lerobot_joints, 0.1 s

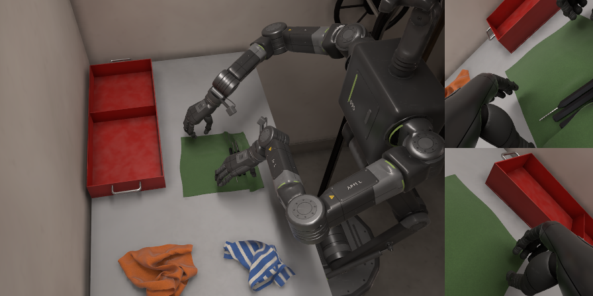R joints 49 50 -60 102 42 -62 40, 515 -232 55, 0 1 -100, 99 17 0, 28, tips 15 25 124, 21 68 125, 4 68 126, -12 69 121, -28 70 110. L joints 76 17 -100 108 35 -81 94, 425 -23 60, 0 0 -100, -100 10 0, 96, tips 15 12 123, 21 -105 124, 4 -106 125, -13 -107 122, -27 -101 104. Torso joints 359. Base. Camera 622 759 1234, -12 -61 -79, -98 18 0
{"right_j1.pos": 48.9, "right_j2.pos": 50.4, "right_j3.pos": -59.6, "right_j4.pos": 102.4, "right_j5.pos": 42.2, "right_j6.pos": -61.8, "right_j7.pos": 40.4, "right_grip.pos": 29, "right_thumb_x.pos": 15.1, "right_thumb_y.pos": 25.4, "right_thumb_z.pos": 124.3, "right_index_x.pos": 21.2, "right_index_y.pos": 67.9, "right_index_z.pos": 125.3, "right_middle_x.pos": 3.6, "right_middle_y.pos": 68.4, "right_middle_z.pos": 125.7, "right_ring_x.pos": -12.3, "right_ring_y.pos": 68.6, "right_ring_z.pos": 121.4, "right_little_x.pos": -27.8, "right_little_y.pos": 70.3, "right_little_z.pos": 109.5, "left_j1.pos": 76.3, "left_j2.pos": 17.4, "left_j3.pos": -100.1, "left_j4.pos": 108.2, "left_j5.pos": 35.1, "left_j6.pos": -81.3, "left_j7.pos": 93.7, "left_grip.pos": 100, "left_thumb_x.pos": 15.1, "left_thumb_y.pos": 12.4, "left_thumb_z.pos": 122.9, "left_index_x.pos": 20.8, "left_index_y.pos": -105.5, "left_index_z.pos": 124.3, "left_middle_x.pos": 4.0, "left_middle_y.pos": -106.2, "left_middle_z.pos": 125.2, "left_ring_x.pos": -12.6, "left_ring_y.pos": -106.8, "left_ring_z.pos": 121.9, "left_little_x.pos": -27.4, "left_little_y.pos": -101.3, "left_little_z.pos": 103.8, "t1.pos": 358.9, "forward.pos": 0.0, "left.pos": 0.0, "turn_left.pos": 0.0}

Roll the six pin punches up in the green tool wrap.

{"right_j1.pos": 49.4, "right_j2.pos": 50.0, "right_j3.pos": -59.6, "right_j4.pos": 101.9, "right_j5.pos": 42.4, "right_j6.pos": -62.4, "right_j7.pos": 40.1, "right_grip.pos": 29, "right_thumb_x.pos": 15.4, "right_thumb_y.pos": 25.3, "right_thumb_z.pos": 124.0, "right_index_x.pos": 21.2, "right_index_y.pos": 68.2, "right_index_z.pos": 125.3, "right_middle_x.pos": 3.6, "right_middle_y.pos": 68.9, "right_middle_z.pos": 125.2, "right_ring_x.pos": -12.7, "right_ring_y.pos": 67.9, "right_ring_z.pos": 122.1, "right_little_x.pos": -27.8, "right_little_y.pos": 70.4, "right_little_z.pos": 109.5, "left_j1.pos": 76.3, "left_j2.pos": 17.4, "left_j3.pos": -100.0, "left_j4.pos": 108.3, "left_j5.pos": 35.2, "left_j6.pos": -81.5, "left_j7.pos": 93.7, "left_grip.pos": 100, "left_thumb_x.pos": 15.3, "left_thumb_y.pos": 12.5, "left_thumb_z.pos": 122.9, "left_index_x.pos": 20.8, "left_index_y.pos": -106.3, "left_index_z.pos": 124.3, "left_middle_x.pos": 4.1, "left_middle_y.pos": -106.0, "left_middle_z.pos": 125.2, "left_ring_x.pos": -12.5, "left_ring_y.pos": -107.0, "left_ring_z.pos": 121.9, "left_little_x.pos": -28.1, "left_little_y.pos": -104.1, "left_little_z.pos": 102.3, "t1.pos": 358.9, "forward.pos": 0.0, "left.pos": -0.1, "turn_left.pos": 0.0}
